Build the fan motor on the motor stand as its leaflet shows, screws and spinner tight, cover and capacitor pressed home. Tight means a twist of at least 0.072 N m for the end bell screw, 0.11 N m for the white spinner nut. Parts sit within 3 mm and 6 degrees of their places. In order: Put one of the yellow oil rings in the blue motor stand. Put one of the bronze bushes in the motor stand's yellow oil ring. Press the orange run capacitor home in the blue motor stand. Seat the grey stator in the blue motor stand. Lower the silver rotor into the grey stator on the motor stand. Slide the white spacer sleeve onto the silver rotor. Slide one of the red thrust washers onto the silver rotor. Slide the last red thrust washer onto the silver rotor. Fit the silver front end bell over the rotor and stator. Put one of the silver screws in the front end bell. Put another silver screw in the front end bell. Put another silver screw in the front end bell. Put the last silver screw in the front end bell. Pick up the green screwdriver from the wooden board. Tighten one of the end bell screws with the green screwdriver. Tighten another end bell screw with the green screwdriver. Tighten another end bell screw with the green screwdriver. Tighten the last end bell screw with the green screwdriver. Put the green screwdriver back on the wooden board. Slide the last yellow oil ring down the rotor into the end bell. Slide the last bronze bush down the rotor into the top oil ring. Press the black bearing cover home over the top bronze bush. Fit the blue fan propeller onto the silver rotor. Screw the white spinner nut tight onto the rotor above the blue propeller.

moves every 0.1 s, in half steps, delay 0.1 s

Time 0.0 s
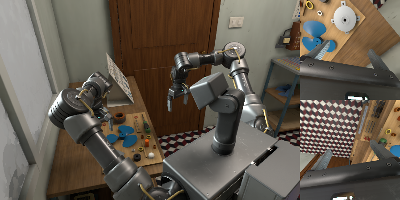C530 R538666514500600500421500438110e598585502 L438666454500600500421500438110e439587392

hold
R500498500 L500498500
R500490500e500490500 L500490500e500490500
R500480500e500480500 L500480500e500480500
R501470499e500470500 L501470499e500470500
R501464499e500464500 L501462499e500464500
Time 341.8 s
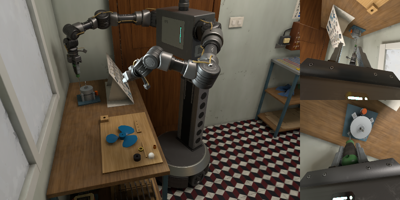C530 R366653611500600500558500419033e416569642 L468626522455562564418500442040e559594468

R500506503500620500500
R500506503500580500500
R499506501499534499500
hold
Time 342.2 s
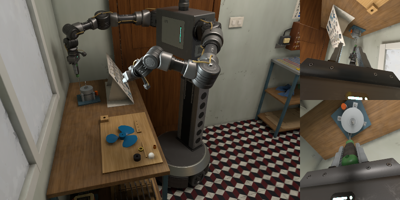C530 R366653611500600500494500400033e416570643 L468626522455562564418500442040e559594468

R500506500
hold
R500500500500472500500
R500488500500424500500e498476507
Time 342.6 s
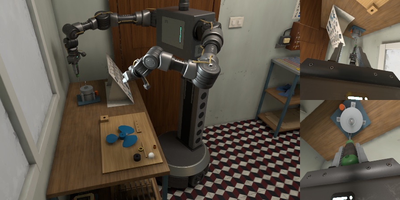C530 R366653611500600500494500400033e416570643 L468626522455562564418500442040e559594468

R500484497500388500500e498464507
R501488499500374500500e503466500
R504500499500374500500
R503502497500372500500
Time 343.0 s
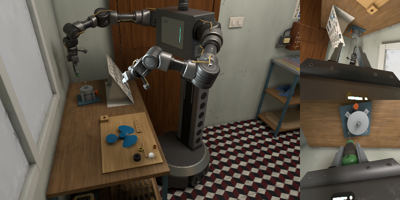C530 R366651611500600500564500424033e416564644 L468626522455562564418500442040e559594468

R501502499500372500500e498494504
R501500499500372500500e498498504
R503500500500374500500e498502504
R503498500500372500500e500502500
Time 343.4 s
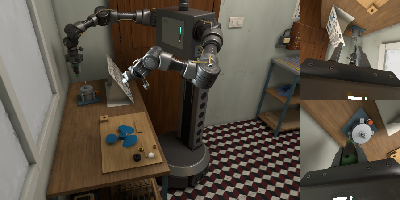C530 R366652610500600500600500503033e416563644 L468626522455562564418500442040e559594468

R504498502500372500500e498504504
R503500503500372500500
R501500501500372500500e498500504
R501500501500374500500
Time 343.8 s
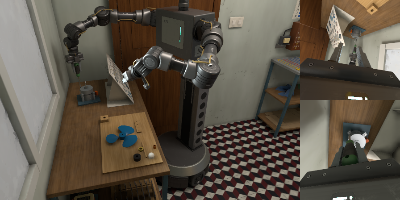C530 R367652611500600500561500579033e416563645 L468626522455562564418500442040e559593468

R500498503500372500500e497502508
R501498504500372500500
R501500504500374500500e498502507
R500500503500372500500
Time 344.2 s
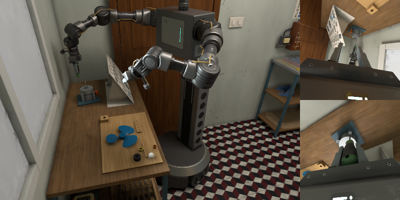C530 R367652611500600500476500597033e416563645 L468626522455562564418500442040e559594468

R497498503500374500500e500502500
R497498500500370500500e499504501
R499500501499372499500
R499500501499372499500e499502501
